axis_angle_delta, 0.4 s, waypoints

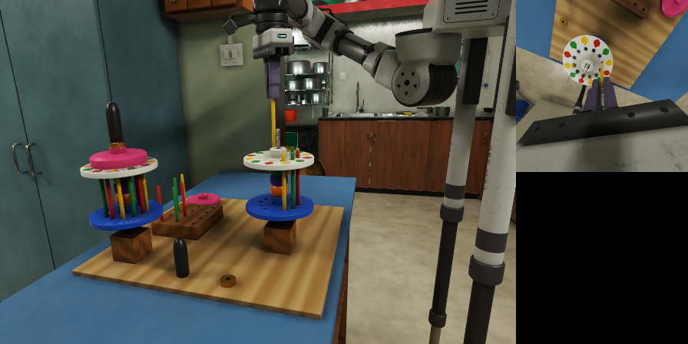R 552 156 1157, 0 0 -100, 61 -79 0, 7. Base. Camera 351 862 1172, 31 -92 -25, -95 -31 -4

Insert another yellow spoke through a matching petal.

position: 0.0 0.0 -6.1; rotation: 0.47 -0.88 0.03 0.4; gripper: 0.0
